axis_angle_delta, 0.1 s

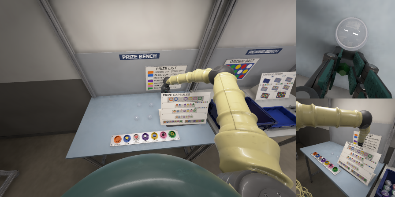R 928 -334 24, 17 0 -99, -1 100 0, 23. Base. Camera 131 -14 827, 69 -12 -72, -17 -99 0

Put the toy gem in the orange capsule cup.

position: -1.9 -0.1 0.2; rotation: -0.89 0.29 -0.36 0.1; gripper: 2.1
base: 0.0 0.0 0.0
